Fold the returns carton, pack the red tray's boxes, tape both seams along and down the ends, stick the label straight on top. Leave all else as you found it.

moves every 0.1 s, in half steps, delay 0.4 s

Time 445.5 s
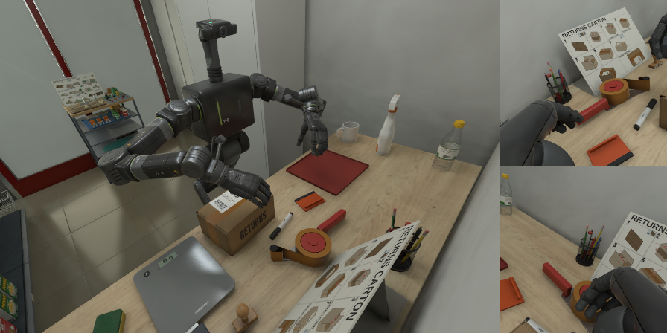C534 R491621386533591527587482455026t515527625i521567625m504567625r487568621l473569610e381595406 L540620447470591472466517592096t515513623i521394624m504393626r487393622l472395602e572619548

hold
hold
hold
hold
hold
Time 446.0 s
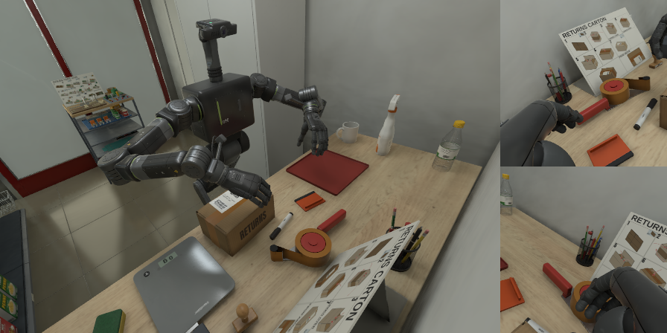C534 R492621387532591527587482455026t515527625i521567625m504567625r487568621l473569610e381595406 L541620447470591472465517592096t515513623i521394624m504393626r487393622l472395602e572619548

hold
R475500495498504502500t500497500i500502501m500503500r500503500l500503500 L479502493504494501500
R448502491498506502500t500492500i500508501m500509500r500508500l500508500 L457506482510488501500
R429502486497508505500t500486500i500513500m500514500r500513500l500513500 L440508474514484502500
R429502484496508503500t500483500i500516500m500516500r500515500l500516500 L440508472514484500500
R431502481496510503500t500482500i500517500m500517500r500517500l500514499 L442510474512482500500
R435502481498510502500t500482500i500518500m500517500r500517500l500512497 L446510475510482499500
R435502481498510502500t500482499i500516500m500518500r500517500l500511495 L446512477508480499500
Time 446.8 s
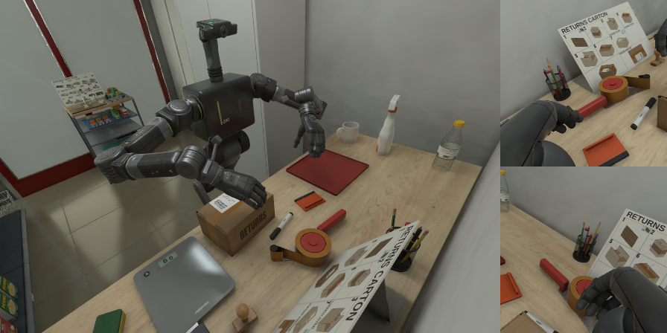C534 R484622385532592525586483452041t515520625i521575626m504575625r487575621l473577610e375593409 L535621445470592475460512591096t515513623i521394624m504393626r487393622l472395602e571619540

R437502481498510502500t500485498i500511499m500515500r500515500l499513494 L446516477506480499500
R434504477498510502500i500508498r500510500 L444520477506480497500
R436506477498512502500l499507496 L446520477503480495500
R436510477500512500500 L448526477499480496500
R438516478500512500500 L451530479495482497500e463510455
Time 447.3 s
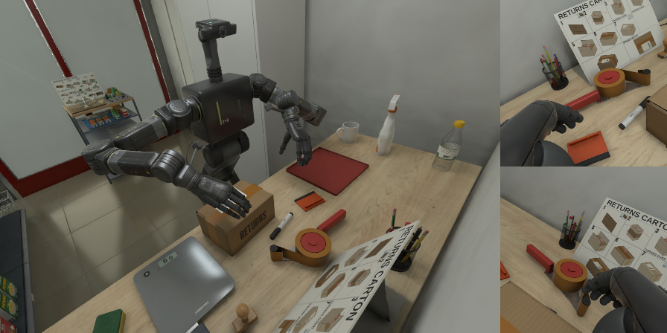C534 R468623379532593520582483446096t515491624i521602626m504602626r487602622l473597606e363588417 L521625438474594478446504584096t515513623i521394624m504393626r487393622l472395602e565620522

R442524478500512498500 L453536480494484497500e468504462
R447530479500514498500 L455536480494484497500e475494463
R453538484502514498500 L459538479492486497500e471502468
R458548488502512498500 L459540479492488497500e466514472
R471556496502508498500 L459542481490490497500e463524479
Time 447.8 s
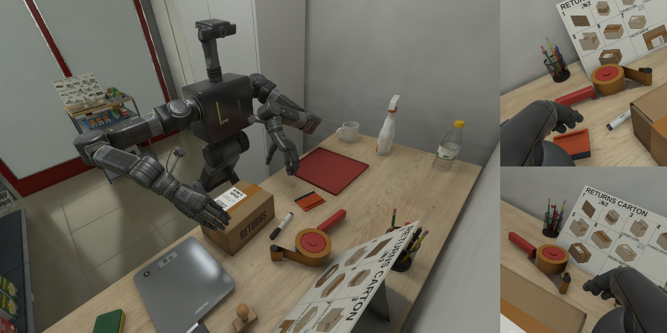C534 R453627373534593517577483438096t515488623i521603625m504606626r487607622l472601604e355582425 L509631432481595474434507575096t515513623i521394624m504393626r487393622l472395602e556622510

R480560501502506498500 L459544483490490497500
R489564510504506497500 L461546483488490498500
R495562511 L466542485488492500500
R499542510 L476528489
L492512497496498501500
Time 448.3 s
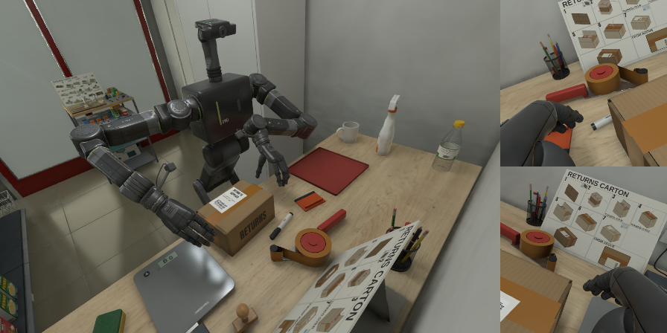C534 R444639370537592515571482431096t515488623i521603625m504606626r487607622l472601604e352579428 L499641427486593466427514567096t515513623i521394624m504393626r487393622l472395602e549625504

L500500500
hold
hold
hold
hold
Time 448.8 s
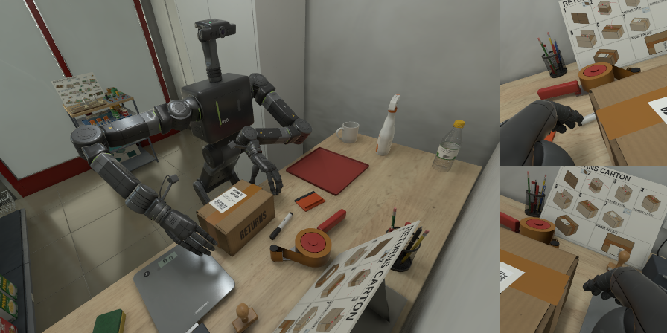C534 R443647372539591515569482430096t515488623i521603625m504606626r487607622l472601604e352580427 L494647424488591460424517563096t515513623i521394624m504393626r487393622l472395602e544630503

R504496499 L504500501
hold
R504496501
hold
hold
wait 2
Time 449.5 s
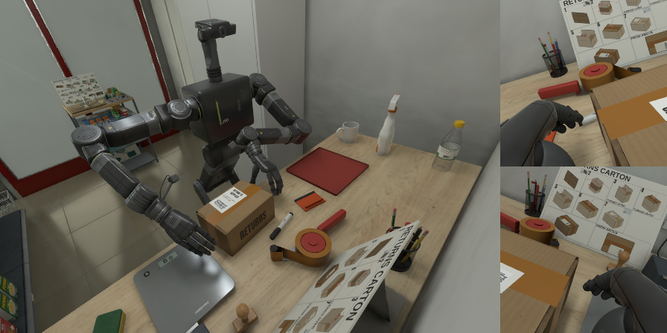C534 R444647372539591515569483430096t515488623i521603625m504606626r487607622l472601604e352580427 L494647424488591460424517563096t515513623i521394624m504393626r487393622l472395602e544630504

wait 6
R512498512 L495498491
R523498521500502500500 L487498482
R526498525 L483498480
R519498518 L488498486
R512496514 L491498491
R512496512 L493498493
L495498497
R507498507i501504499
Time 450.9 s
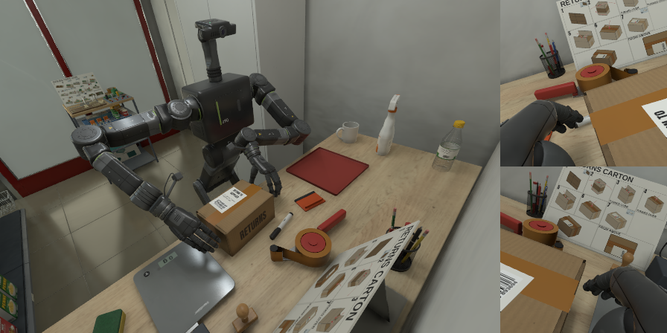C534 R447647375539591515568482429096t515488623i521603625m504606626r487607622l472601604e353580427 L492647421488591460424517563096t515513623i521394624m504393626r487393622l472395602e541629501

Rt502500500i502505498 Lt503500500
Rt503500500 Lt504500500
Ri503504499
Rt504499500 Lt505499500
Lt505499501m500501500
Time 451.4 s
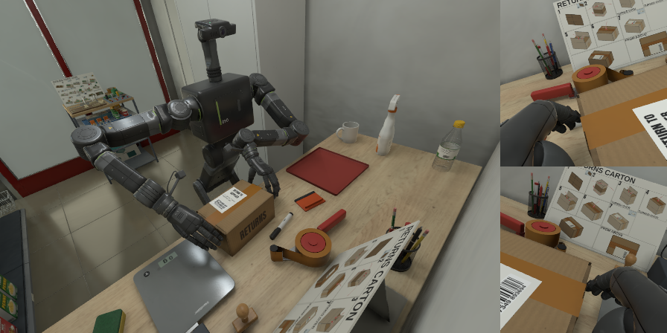C534 R448647376539591515568482429096t513488623i519604625m504606626r487607622l472601604e353580427 L491647420488591460424517563096t512513623i520394624m504393626r487393622l472395602e540629500

Rt504499500i503501500 Lt506499501i501501501
R507498507t505499500
R510498511 L495498495i502501500e495492491
R514498514t505498500i503501500 L491498491t506499501e492490485
R517498518 L488498489e491486481
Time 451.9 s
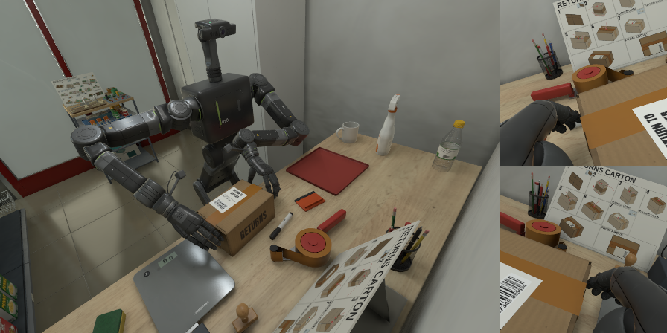C534 R448647376539591515568483429096t513489623i520607624m504606626r487607622l472601604e353580427 L491647420488591460424517563096t513513623i520394624m504394626r487393622l472395602e540629500

R517498518t507498499 L486498490t509498501e493484481
R516492516t510498499i506500500 L489492491t511497501i504497499e496478482
R514486514t512498500 L489486491t513497501e500476482
R514476514t513498500 L491476493t515497502e501472482
R514474516t514498501i507499501 L489472495t516497502i506496499e499472480
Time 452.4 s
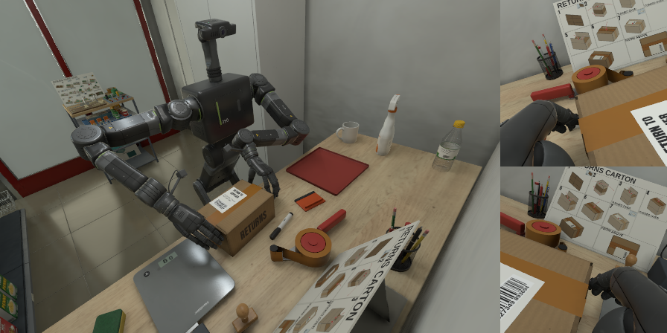C534 R449647377538591514568483429096t509489622i517607623m504606626r487607622l472601604e353580427 L490647419489591461424517562096t509513622i517396625m504394626r487393622l472395602e540627498

R514478516t515497500i508499501 L490474497i507496499
Rt516497500i508498501 Lt518498502
Rt517497500i509498501 Li508498500
Rt518497500i509498501 Lt520498502
Ri510497501 Li509499500
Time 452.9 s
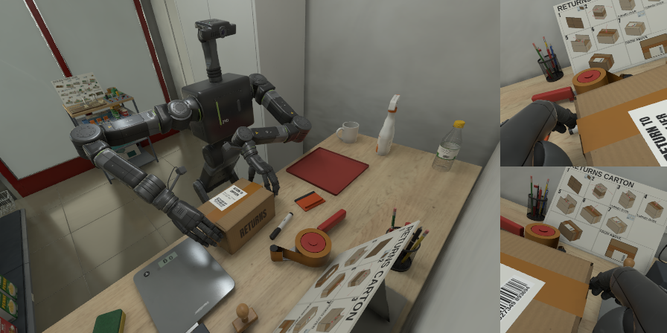C534 R449643376538591514568482429096t510489623i517607623m504606626r487607622l472601604e352579428 L490644418489591461424517563096t508511622i517394624m504394626r487393622l472395602e542621496

Rt518497499 Lt520499501i509499500
R519484520t519497499i510496501 L493478495496502501500t521499501i510500500e500476486
R527462520i510494502 L501454496e511452480
R538442523t519498499i510493502 L510436497t521499500i510500500e516446482
R544438524i510491503 L516430498t522499501i511500501e515458490
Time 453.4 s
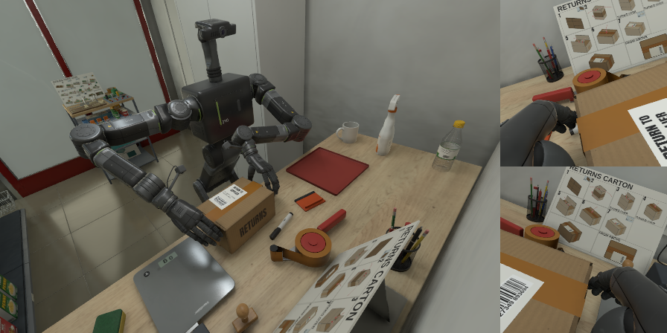C534 R448642376538591513568482429096t512488623i519607623m504606626r487607622l472601604e352579428 L490644418488592462424517563096t509511623i518393624m504394626r487393622l472395602e542621496

R558444528t519499500i510489504 L528436500e520468501
R577454530t519500500i510488504 L547444502e532474516
R598468535t518501500i510487503 L567460505t522498501e547482534
R614480539504496499500 L584476507i511499500e555488549
R623492541t518503501 L594486509496504503500t523497501
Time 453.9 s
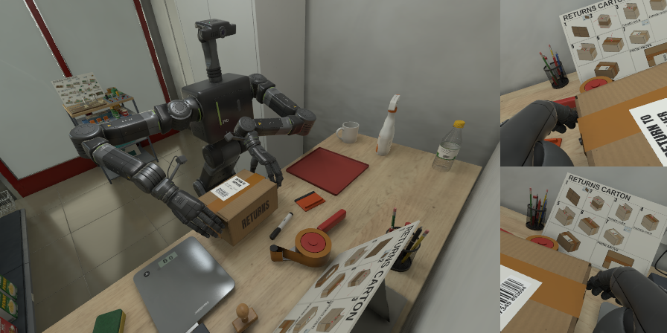C534 R455630377539591513567482428096t514486622i519604625m504606626r487607622l472602604e352579428 L497631420489592462424517563096t510513622i520395624m504394626r487393622l472395602e548612495

R627496543t518504501i510488502e586558434 L598490509t523496501i511498499e552506568
R627498543504496497500t518505502i510488503e594552438 L596490509494504501500t524496501
R625498543t517506502 L594492509t524496501
R623498545504496497500i510488503 L592492509t525495500i510498499
R623498545t518506502 L592492509
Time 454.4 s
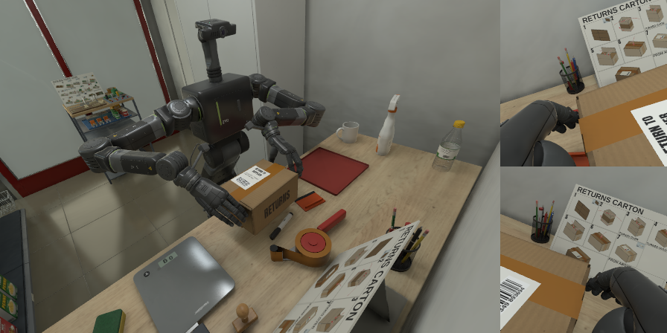C534 R475627380538592513567482428096t515484622i520602625m504606626r487607622l472602604e365591415 L518628423488592463425516564096t511513622i521395624m504394626r487393622l472395602e562610509

R623498545502496500500t518506502i510487503 L592492507494504501500
R625498545t518507502 L592492507t525495501i509500500
R626498547502496498500t517507502 L594492509t523495501i508502501
R624496547e621518481 L590492510496502503500i508503501e517488548
R624496547t518507502 L590492508496504503500t522495501i508505501e516484544
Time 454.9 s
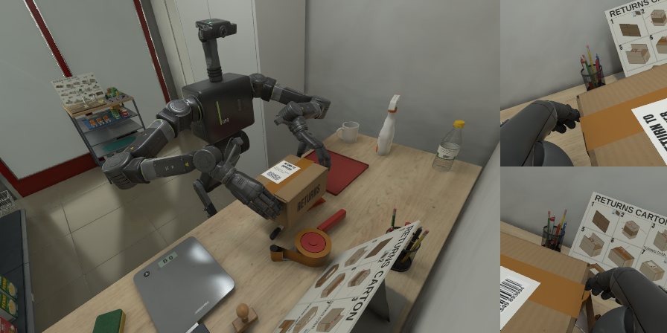C534 R503627384538592512565483426096t515486622i521604625m504606626r487607622l472602604e388600405 L547628427488592462426517565096t513513622i522394624m504394626r487393622l472395602e571609527

R623494545502496498500 L590490506e513484539
R623494545t518508502 L592490505i507506502e509488533
R624496547t517509502i508487503 L590492506t523494501i507508503e506490527
R624494547 L590492506494504501500i506509503e505488522
R623496545501496496500t517510502 L588492506i506510503
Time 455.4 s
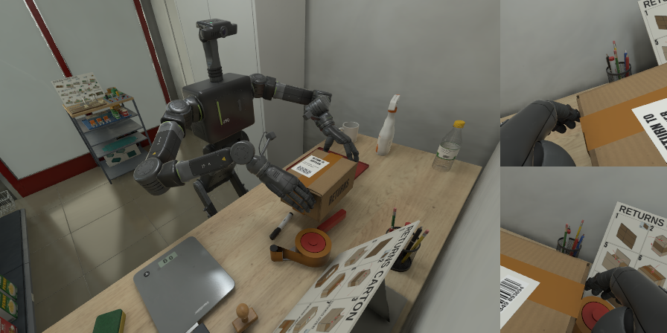C534 R526627388538592512565483426096t515486622i522603625m504606626r487607622l472602603e414605401 L570628431487592463426516565096t513513623i522394624m504394626r487393622l472395602e576606541

R623494545i507488503 L587490504t523493501
R621494546t517511502 L587490504i506510502
R621496546501496496500i506489502 L587496502496504503500
R619504546501498496500t518511503i506491502 L585504500t522491501i505509502
R605516544t520510502i506492501 L570516498t521490502i505509502
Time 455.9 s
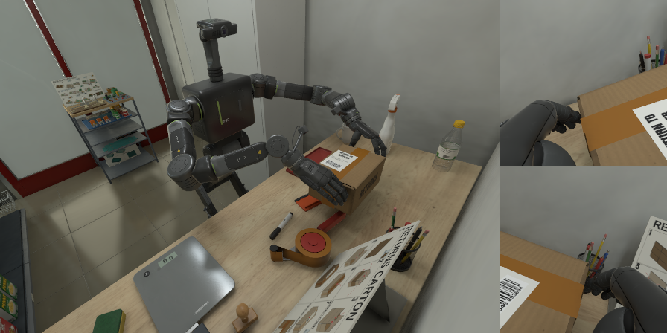C534 R551628393538592512564483425096t515486622i523602626m504606626r487607622l472603603e439605404 L596628435487592462427517566096t515514622i522397625m504394626r487393622l472395602e578603548

R582526539t519510502i506494501 L548526493
R557536534 L521538489t521489502i505510503
R538546529i505493502e537514531 L500546486t521489502i505511503
R528552528 L490552483t520489502
R524552527i504492502 L487554482e492522483
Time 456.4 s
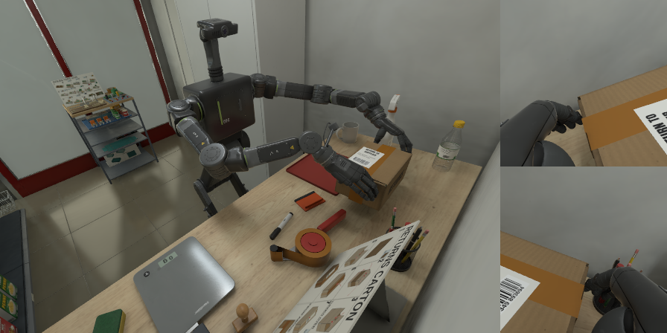C534 R575633397538592512564484425096t515489623i523601626m504606626r487607622l472603603e461603415 L621633440486592462428517567096t516514622i522398625m504394626r487393622l472395602e578602547

R520544528t518508502 L485546482i504509502
R518530528 L481532482
R514514526t519507501 L477516483i504507501
Li504506501
Lt520491501
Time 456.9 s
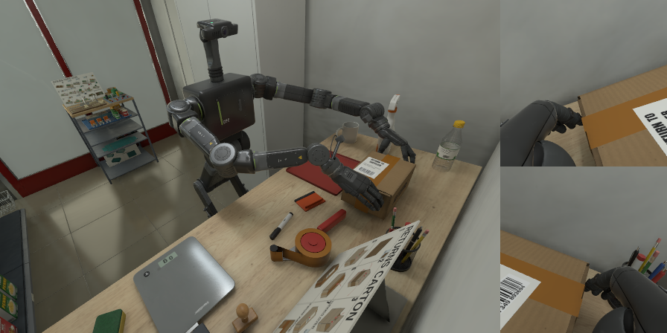C534 R578645397538592512564483425096t515489623i522601626m504606626r487607622l472603603e465607419 L624645440487592462428517567096t516513623i521400626m504394626r487393622l472395602e577607545

Rt519505501i504492502 Lt520492501
Rt519505501
Rt519505501 L479500479t519493501
Rt519504501 Li504508502
Ri503494501 Lt518493501
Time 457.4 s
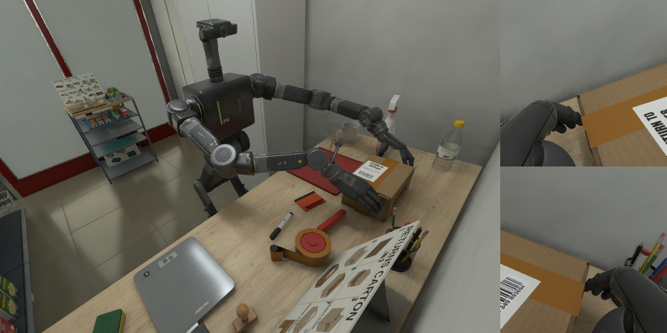C534 R578647398539591511564482425096t515490624i522601626m504606626r487607622l472603603e465609420 L624647441487591461428518567096t516511623i521400626m504394626r487393622l472395602e576608545

Rt518504501 Li503508502
hold
Rt518504500 Lt517493502
Rt518503500
hold
R509500521t506506501i501492501m500495499r500495500l500496502 L484500484
R500498512t502510501i500489500m500490499r500489500l500491504 L491498493
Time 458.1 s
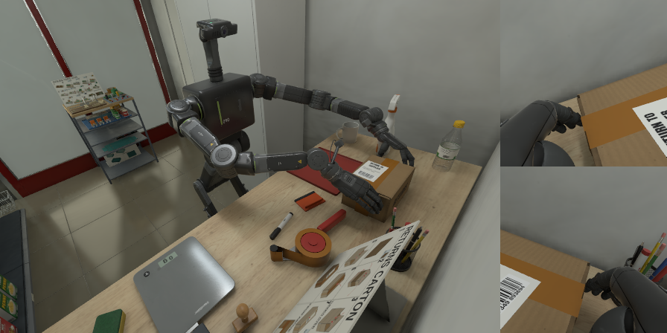C534 R579647398539591511564482425096t515489623i521600626m504606626r487607622l472603603e465609420 L624647440487591461428518567096t515512623i521401626m504394626r487393622l472395602e576608545

R490496501t501515501i501488500m500489500r500488500l500490505 L501498504t518494501
R478494489t502515501i502488500m500487500r500489500l500489503 L510494513i503506501
R472490488500500502500t503513501i502488500m500487500r500488500l500488501 L508484529500498500500t511496500i501502500
R465488495501502506500t502512500i500488500m500488500r500488500l500488500 L490472556504496499500t506499499i498491498
R464486503500504512500t501514500i500488500m500488500r500488500l500488500 L470468577508494499500t495504499i497488497
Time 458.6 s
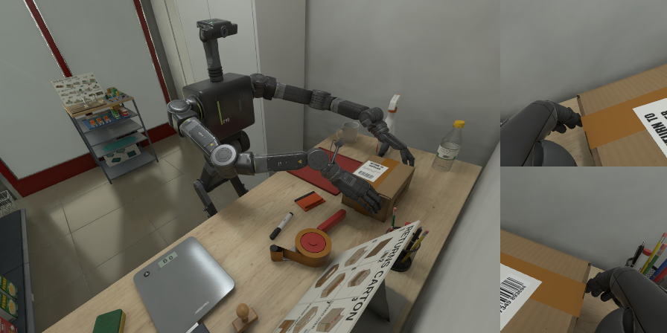C534 R578647398539591512564482426090t512492623i519596625m504599625r487599622l472595607e464609419 L624648440486591461428518567096t518511624i522403627m504394626r487393622l472395602e576608545

R463486509500506514500t500512500i500488500m500488500r500488500l500488500 L460466586510492499500t486506499i497489497
R465488511500506514500t500510500i500488500m500488500r500488500l500494500 L457468585510492499500t485505499e500470589
R463490509502506514500t500509500i500495500m500488500r500488500l500495500 L459466584510494499500t491503499
R463492511502506514500t500509500i500495500m500495500r500494500l500497500 L459466582512494498500t496502500
R463494513500506512500t500503500m500496500r500495500 L457466583512494498500t498501500
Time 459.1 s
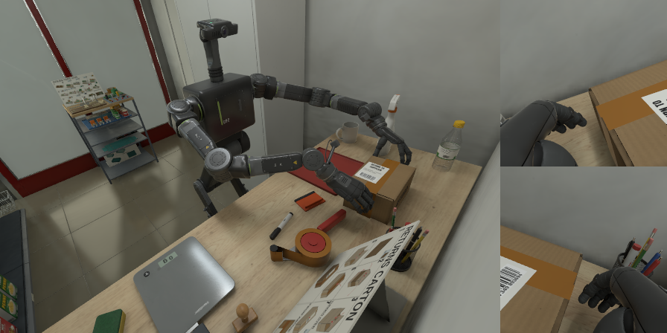C534 R572645397535593512564486425049t515515624i521576625m504580625r487580622l472576609e459609416 L623643451487592463426516566096t529508624i522398625m504394626r487393622l472395602e577605559

R464494515498506512500t500503500m500498500e490488489 L457466583514494498500
R466494517500506512500t501513497i500493498m500495499 L459468584514496498500
R466494517500506514500t500501500i500499500m500499500 L459468584516496498500
R466498519498506512500t500499500i500501500 L461468584516498498500
R467502521498508512500 L463470584518498496500
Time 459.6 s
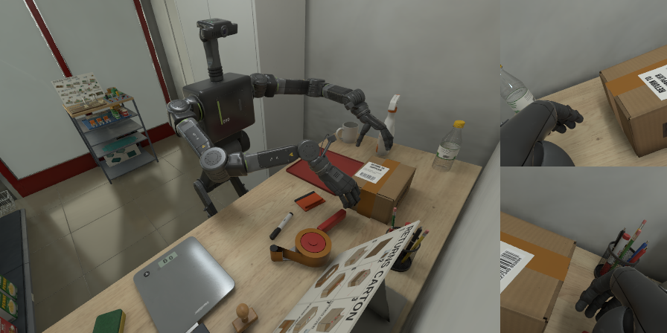C534 R564644399526596511561492421026t515526624i521566625m504567625r487567622l472568609e456607413 L614636471491595470423512562096t515513623i521395624m504394626r487393622l472395602e576598578

R469508524497508510500 L470472587520500495500
R469510524497510510500 L478480590520502495500
R469510526495508511500 L490486590520504497500
R471510526495508511500 L504496588518504498500
R473512526495508511500 L516502589516506496500
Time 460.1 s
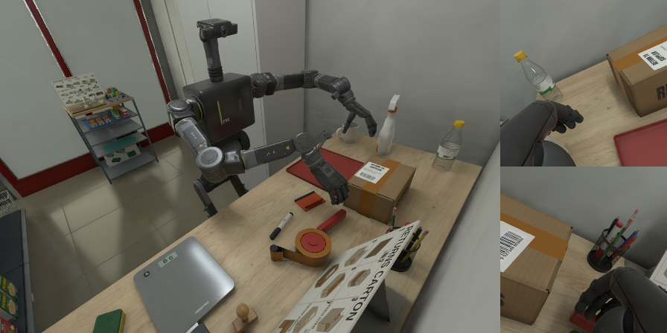C534 R555644404516598508556498417023t515528624i521565625m504566625r487566622l472568609e454606412 L605629494496599484421507561096t515512623i521395624m504394626r487393622l472395602e570590594

R475516526495510511500 L528510587514506496500
R475518526495508511500 L538514584510508497500
R473520526495508511500e509502505 L544518581506506497500
R473520524495508511500 L546520581502506498500
R479516521497508510500 L540516567
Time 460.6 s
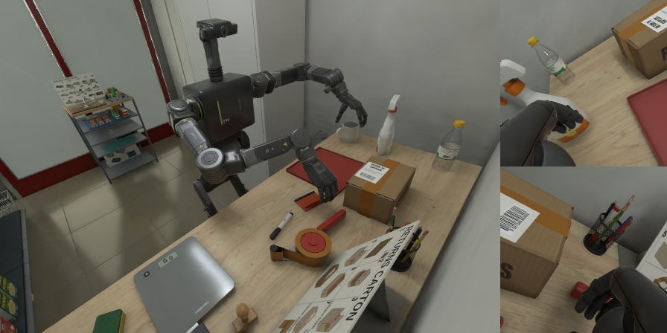C534 R549647410508600504551499414023t515528624i521565625m504566625r487566622l472568609e455607412 L606628513499600496424501565096t515512623i521395624m504394626r487393622l472395602e561582607

R488508512499504506500 L522508539
hold
hold
hold
L498496498
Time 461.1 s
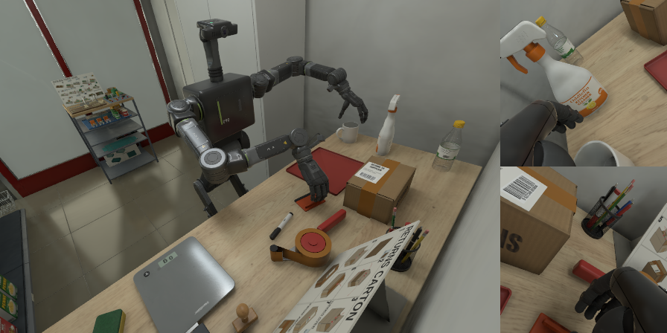C534 R544651416500600500545500411023t515528624i521565625m504566625r487566622l472568609e456608414 L616633532500600500427500568096t515512623i521395624m504394626r487393622l472395602e555577613

hold
R496498501 L496496499
hold
L494496497
R496498499 L496496499
hold
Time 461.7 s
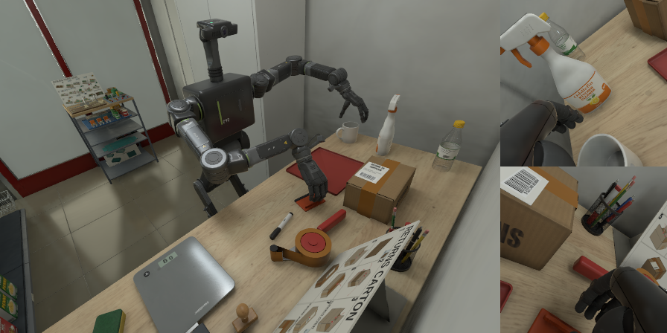C534 R544652415500600500545500411023t515528624i521565625m504566625r487566622l472568609e456608413 L617633532500600500427500568096t515512623i521395624m504394626r487393622l472395602e555577613

hold
R496514503 L496520501500502500500
R496530503500498500500 L496542501
R496540503 L496556501
R498534500 L496550499
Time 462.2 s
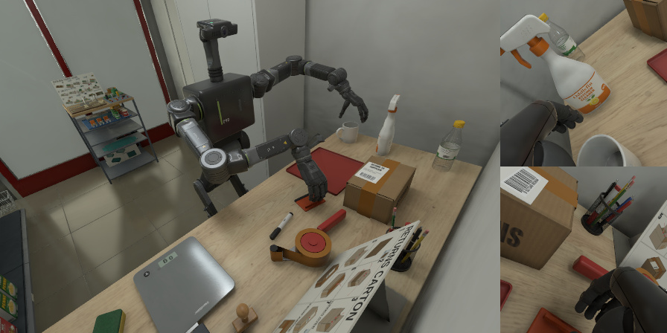C534 R543652415500600500545500411023t515528624i521565625m504566625r487566622l472568609e456608413 L616633532500600500427500568096t515512623i521395624m504394626r487393622l472395602e555577613

R498526500 L496538499
R498518500 L496524501
L498510500
hold
hold
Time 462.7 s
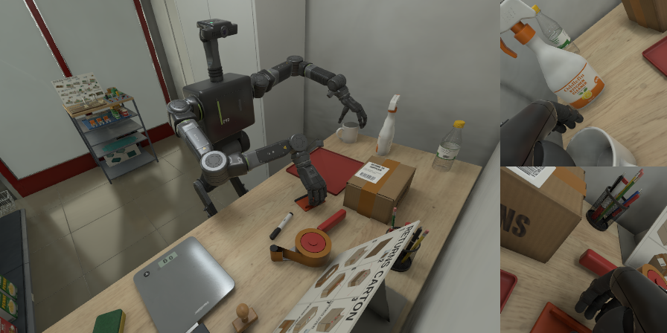C534 R543659416499600500546500411023t515528624i521565625m504566625r487566622l472568609e455612414 L616644532500600500427500569096t515512623i521395624m504394626r487393622l472395602e556578613

hold
Rt500504500i500496500m500495500r500494500l500495500 Lt500495501i500509501m500505499r500505500l500503502
hold
Rt500504500i500496500m500495500r500494500l500495500 Lt500495501i500508501m500504500r500505500l500503502
Rt500503500i500496500m500495500r500494500l500495500 Lt500493500i500506500m500506500r500505500l500503502
Rt500503500i500496500m500495500r500494500l500495500 Li500506500m500506500r500505500l500503502
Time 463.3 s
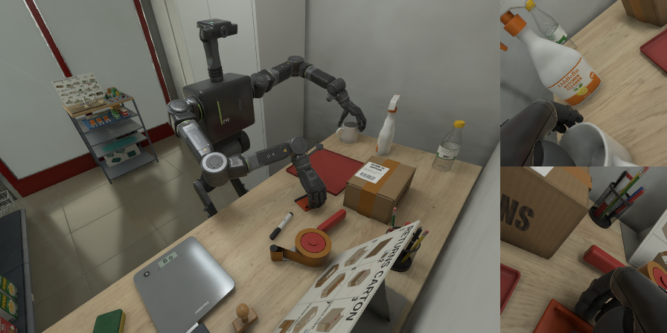C534 R543661416500600500546500411019t515530624i521564625m504563625r487563622l472566609e455613415 L616645532500600500427500569096t515510624i521400625m504397625r487396622l472397603e556578612

Rt500503500i500496500m500495500r500494500l500495500 Lt500495500i500505500m500505500r500505500l500503502
Rt500504500i500496500m500495500r500494499l500495500 Lt500494500i500501500m500506500r500505500l500503502
Rt499504500i500496500m500495500l500495500 Lt500493500m500505500r500505500l500504502
Rt499504500i500496500m500495500l501496500 Lm500505500r500505500
Rt500499500i500495500m500499500 Lt500499500m500505500r500505500l500505502
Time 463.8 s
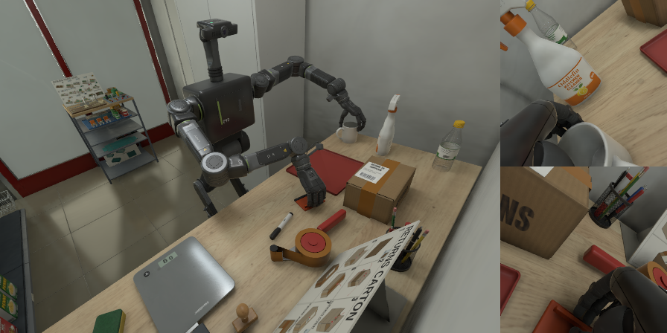C534 R543661416500600500546500411008t516534624i521558625m504556625r487555622l472559609e455613415 L616645532500600500427500569080t515501624i521408625m504404625r487403622l472401605e556578612

Rt500505499i500498499m500498499r501497500l500496500 Lt500492500i500505500m500502500r500506500l500507502
Rt501513496i499495498m501497498l500497500 Lt500484500i500509501m500504500
Rt502521492i499493496m501495497 Lt500477500i500512501m500505500
Rt502521492i499491496r500497499 Lm500506500
Ri499489495m500493497l500499500 Lt501478499i500513500m500508500r500502500l500501500
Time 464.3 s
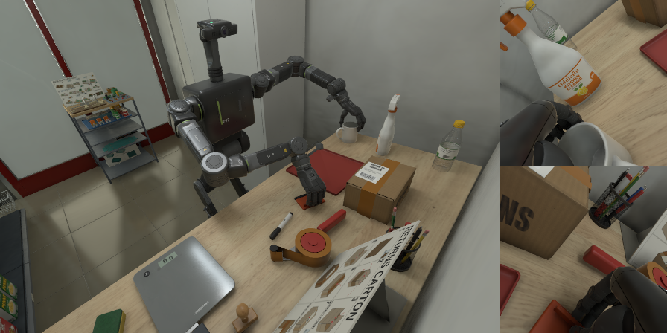C534 R543660416500600500546500411004t515535625i521554626m504552626r487550621l472553609e455613415 L616645532500600500427500569074t516497624i521408625m504408625r488411622l472409609e556578612

Rt501519493i499488495 Lr500503500
Li499514500
Li499513500
hold
hold
